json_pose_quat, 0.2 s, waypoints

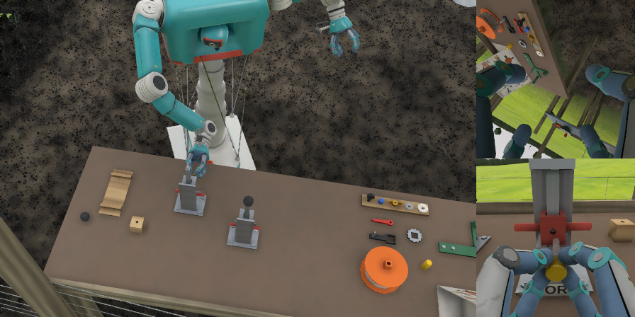R 629 -227 902, 90 -43 1, -29 -64 -71, 11, tips 0 -11 121, 12 0 122, 0 13 121, -12 0 122. L 405 431 1192, 69 19 -70, -68 -17 -71, 74, tips 0 44 123, 43 0 123, 0 -43 123, -43 0 123. Base. Camera 1595 -412 2458, -53 20 -83, 27 96 5
{"right": {"position": [0.629, -0.227, 0.902], "rotation": [0.125, -0.574, 0.409, -0.699], "gripper": 0.011, "thumb": [0.000, -0.011, 0.121], "index": [0.012, 0.000, 0.122], "middle": [0.000, 0.013, 0.121], "ring": [-0.012, 0.000, 0.122]}, "left": {"position": [0.405, 0.431, 1.192], "rotation": [0.307, -0.729, 0.566, -0.231], "gripper": 0.074, "thumb": [0.000, 0.044, 0.123], "index": [0.043, 0.000, 0.123], "middle": [0.000, -0.043, 0.123], "ring": [-0.043, 0.000, 0.123]}, "base": [0.000, 0.000, 0.000]}

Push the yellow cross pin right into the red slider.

{"right": {"position": [0.631, -0.228, 0.902], "rotation": [0.125, -0.575, 0.410, -0.697], "gripper": 0.000, "thumb": [0.000, 0.009, 0.106], "index": [-0.021, 0.002, 0.095], "middle": [0.000, -0.019, 0.095], "ring": [0.021, 0.002, 0.095]}, "left": {"position": [0.404, 0.431, 1.192], "index": [0.044, 0.000, 0.123], "middle": [0.000, -0.044, 0.123]}}
